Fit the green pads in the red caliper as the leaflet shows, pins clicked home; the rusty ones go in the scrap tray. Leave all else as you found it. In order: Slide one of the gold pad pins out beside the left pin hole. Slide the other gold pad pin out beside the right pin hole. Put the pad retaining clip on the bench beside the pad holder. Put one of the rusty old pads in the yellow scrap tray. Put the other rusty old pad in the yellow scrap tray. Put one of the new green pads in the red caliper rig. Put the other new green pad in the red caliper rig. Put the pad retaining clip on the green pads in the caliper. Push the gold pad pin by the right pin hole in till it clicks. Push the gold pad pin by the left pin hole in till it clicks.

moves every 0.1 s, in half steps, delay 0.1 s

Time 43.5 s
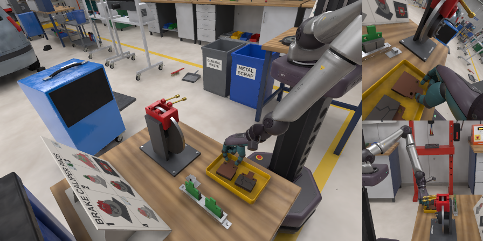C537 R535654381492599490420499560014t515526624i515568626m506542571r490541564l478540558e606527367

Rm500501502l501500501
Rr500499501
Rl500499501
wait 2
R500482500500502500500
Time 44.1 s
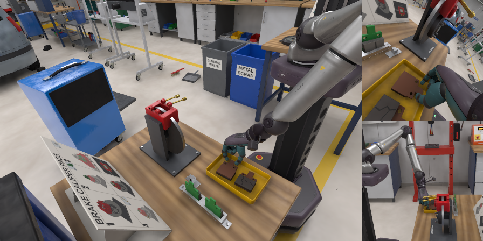C537 R535655381492599490420499560014t515526624i515568626m506543574r490540566l478539560e607527367

R497460497501502499500
R493426493503504497500
R485398487504506496500
R464388471504508496500
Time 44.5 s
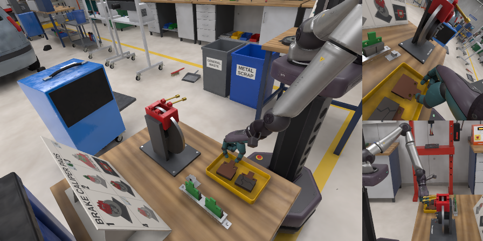C537 R534648380492599491421499561014t515526624i515568626m506543574r490540566l478539560e605522370

R438396454506508494500
R412426432506508494500
R395456418507508493500e408508529
R385480411506508494500e405542509
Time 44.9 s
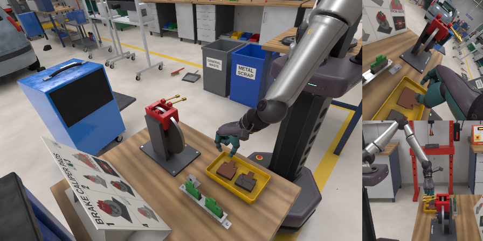C537 R525633372495600494424499565014t515526624i515568626m506543574r490540566l478539560e596508380

R381492407506508494500
R380496408504508496500
R384502409504508496500
R403522427503506494500
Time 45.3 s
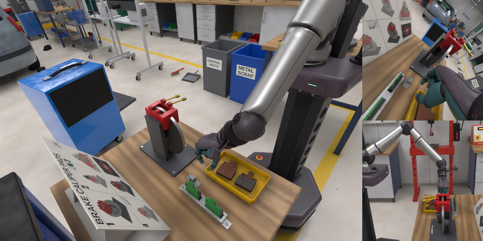C537 R506632358498600499427499568014t515526624i515568626m506543574r490540566l478539560e582516381

R427542445
R455554468
R479552484
R492536494499500501500
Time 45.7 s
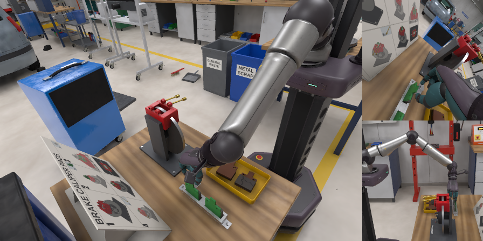C537 R495638349500600500428500570014t515526624i515568626m506543574r490540566l478539560e572532379

hold
hold
hold
hold
R503500503500502500500
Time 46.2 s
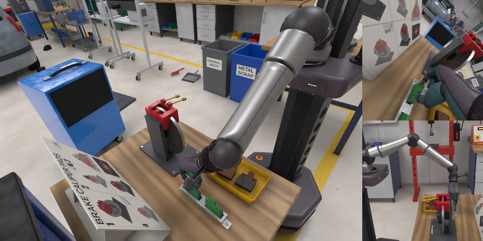C537 R494642348500600500428500570014t515526624i515568626m506543574r490540566l478539560e570537378

R503500503500504500500t500505500i500493500
hold
R501498501t500505500i500493500
Rt500499500i501493500
Rt500506498i501492497
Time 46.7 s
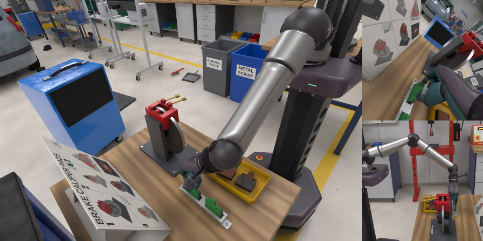C537 R495642348500600500429500571008t515530625i515563626m506543574r490540566l478539560e570537378

Rt501513496i502486495m500500497r500500498l501501498
R501496501t502520494i503484493r500500497
R501480501m500500497l501501497
R501460504i503484494m500500497r500500497
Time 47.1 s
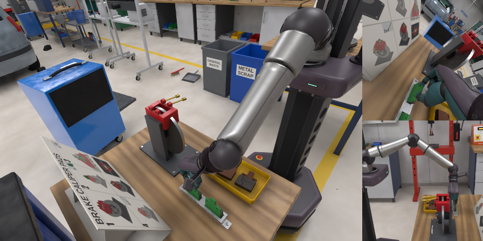C537 R495642348500600500429500571007t515530624i516560625m506544572r490540564l479539558e570537378

R500426508m500500497r500500497l500500498
R498398516m500500497r500500497l500500498
R498368524501502499500e512412536
R497348534m500500497r500500497l500501498e514402545
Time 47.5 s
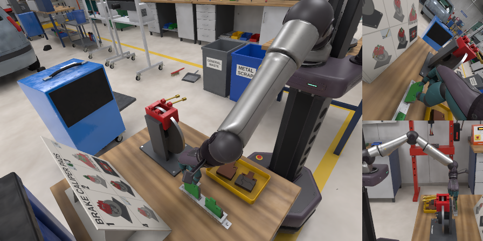C537 R495633349500600500429500571006t515530624i516560626m506544569r491540561l479540555e572531379

R495338544
R492336555501500499500m500500497l500501498
R488342568m500500497r499501498l500501498
R483348580503500497500
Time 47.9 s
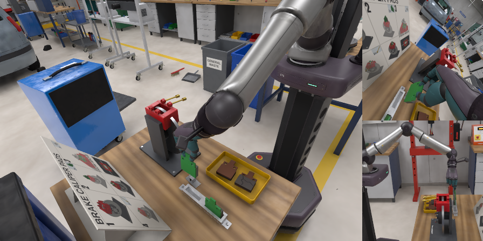C537 R494610354500600500430500571006t515530624i517560626m506544565r491540558l479541553e575515387

R480354592
R476364602t503518494m500501499r500502499l500500499
R465380613503500500500
R453402621
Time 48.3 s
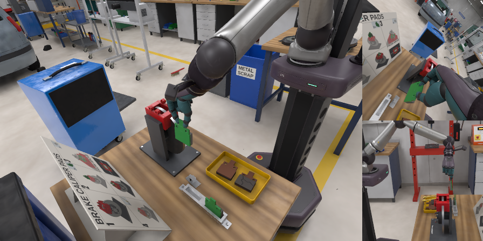C537 R491587367501600501430500571006t515531624i517560626m506544563r490541556l478542552e578501397

R436438627504500499500
R423470628
R416496621e451506542
R417508609
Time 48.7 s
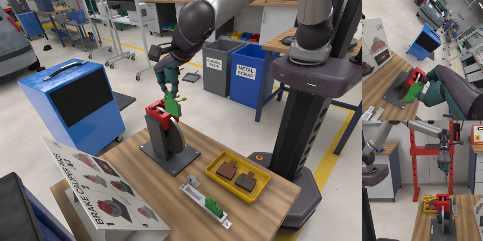C537 R482575386502600503430499571007t516531624i516560626m506545563r490542556l478541551e577495406

R430512588
R447510566
R467506538
hold
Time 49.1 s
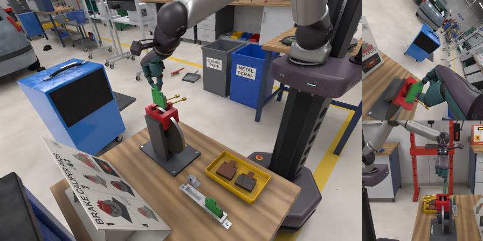C537 R470577401502600503430499571007t516531624i516560626m506545563r490542556l478541551e570497411

R494498508
hold
hold
hold
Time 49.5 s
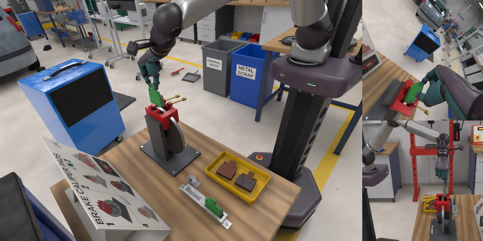C537 R468577403502600503430499571007t516531624i516560626m506545563r490542556l478541551e568498412

R501508501
R500520500
R499532499
R499538499
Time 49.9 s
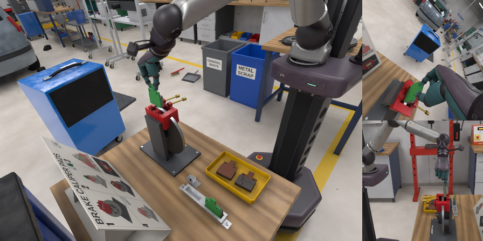C537 R468578403502600503430499571007t516531624i516560626m506545563r490542556l478541551e568498412

R500540500
R501540501
R501544501
R501546501
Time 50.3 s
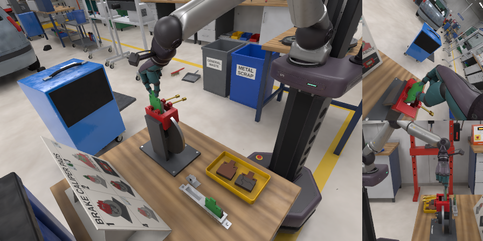C537 R467585403502600504430499571007t516531624i516560626m506545563r490542556l478541551e567501410

R501544501
R501540501t502513496i501488496r500501500
R501528501t500505499i500496499r500501500
R501518501t500499500i500501500r500499500
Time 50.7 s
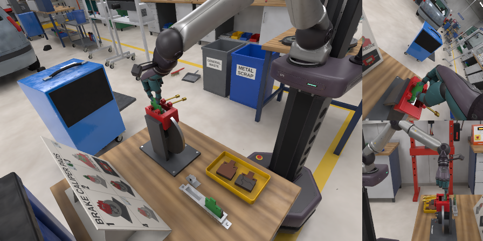C537 R467592403502600504430499571007t516531624i516560626m506545563r490542556l478541551e565503409

Rt500497500i500503500r500499500
Rt500495500i500504500
hold
Rt500499500i500504500m500500502r500499502l500499501
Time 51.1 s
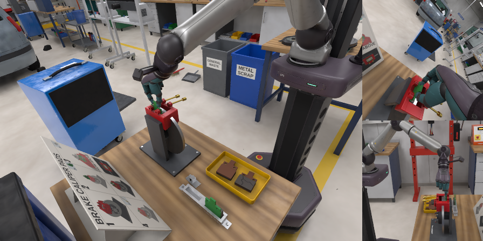C537 R467594403502600504430499571012t516528624i516564626m506545563r490542556l478541551e564504408

Rm500499507r500497503l501497503
Rt499501500i499502500m500498508r500499506l501498505
R501496501m500499507l501499503
R503480503m500500505r500499503l500500502
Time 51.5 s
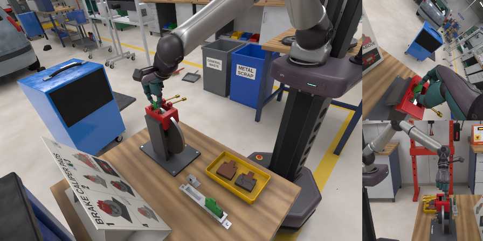C537 R467595403502600504430499571014t516526624i516568626m506543569r490540560l479539554e564504408

R504460499500496500500m500500502r500500502l500500502
R517440483500480500500m500500502r500500502
R530432465500460500500r500500502
R546448441499436501500m500501501r500500502l501500502
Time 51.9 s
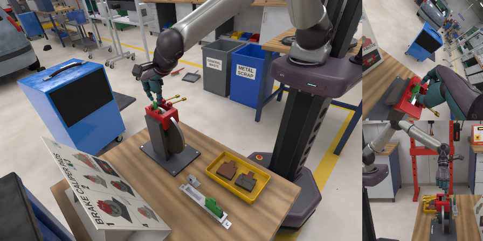C537 R468590402502600504428499570014t515527624i515568626m506543573r490540563l478539557e566502409

R558470424499420501500
R565490415499408501500r500501501l500500502e548446546
R569500410499404501500
R570502409497402500500
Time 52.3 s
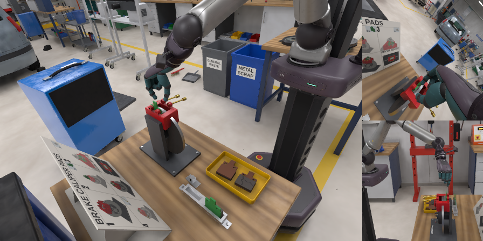C537 R475584392500600504408499538014t515527624i515568626m507544574r490540565l479539559e575492414

R569504410497402500500
R568508412499400499500
R565514415499400499500
R560524416499400499500
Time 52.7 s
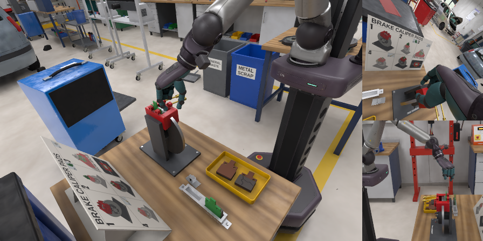C537 R486585377499600503401499486014t515527624i515568626m507544574r490540566l478539560e578487423

R556532420497402500500
R550542423497402500500
R545552428496402499500
R539562431496400499500
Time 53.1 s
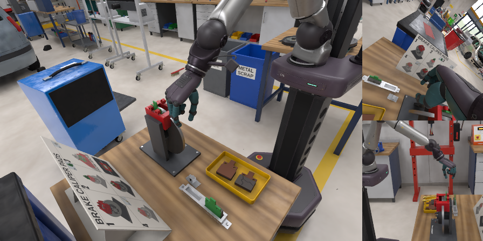C537 R495590364498600503422500437014t515527624i515568626m507544574r490540566l478539560e569490434

R532570435496400499500
R529576438496402499500e363664566
R528582440497402497500
R528586440497402497500
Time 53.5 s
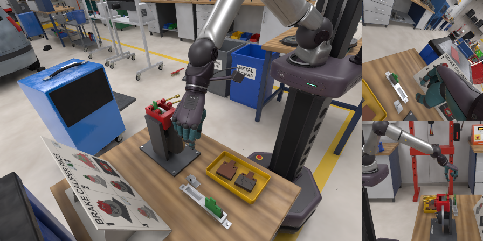C537 R501601353498600501466500406014t515527624i515568626m507544574r490540566l478539560e549507446

R528590440497402497500
R529592441499402499500
R530592440500402497500
R530594440501404499500
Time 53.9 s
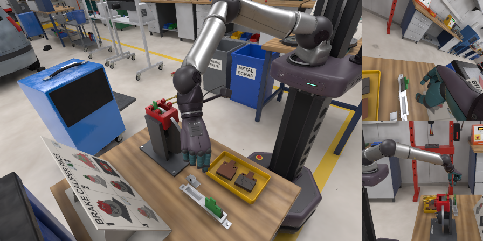C537 R505614343499600500518500402014t515527624i515568626m507544574r490540566l478539560e535535445

R529596444501408499500
R523596458500430500500
R517592475500454500500
R511580489
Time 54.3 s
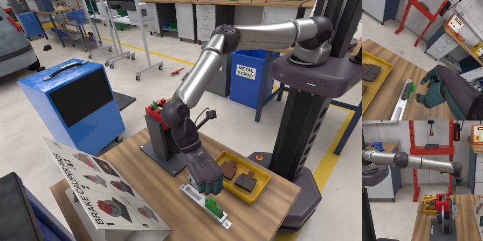C537 R509629334500600500563500422014t515527624i515568626m507544574r490540566l478539560e533555426

R506564497500490500500
R503540500
R501522501
R501506501
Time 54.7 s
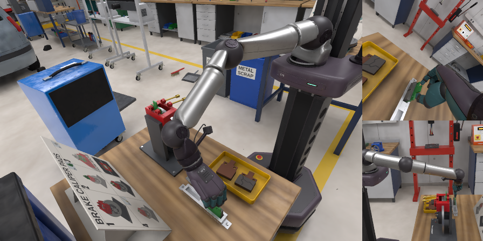C537 R510641332500600500570500429014t515527624i515568626m507544574r490540566l478539560e535564420

hold
hold
R503498503499500501500
R503498503497500503500t500505500i500493500
hold
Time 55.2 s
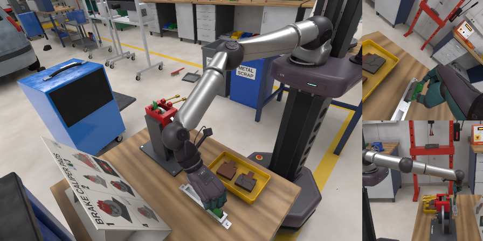C537 R510642332500600500570500429014t515527624i515568626m507544574r490540566l478539560e535564420

Rt500505500i501492499
Rt500502500
R501498501t500506498i501491497
Rt501513496i502486496m500500497r500500497l501500498
R501494501t502518494i503482494
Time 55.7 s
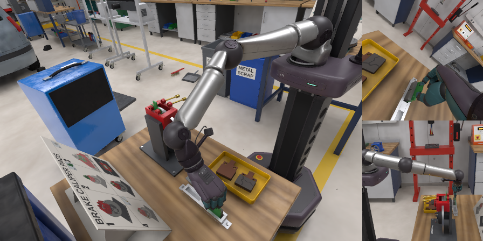C537 R511642332499600499570500429008t515530625i515562626m507544574r490540566l478539560e535564421

R501478501m500500497l501501497
R503458503500504500500i503482493m500500497r500500497l501500497
R500428508500520500500m500500497e490454541
R498402516500544500500m500500497r500500497l500500498
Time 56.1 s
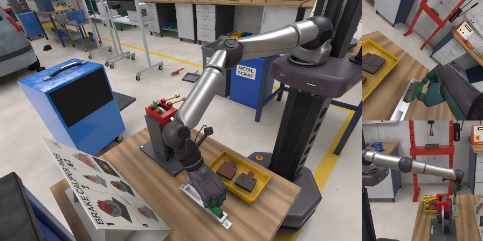C537 R511640332499600499570500429006t515531624i516561626m507544570r491540562l479539556e535562421

R494384525500570500500
R494374531499588499500i503483494m500500497r499500497l500500498
R495374538499600499500
R494378542499606496500t502518494m500500497r500501498l500501498
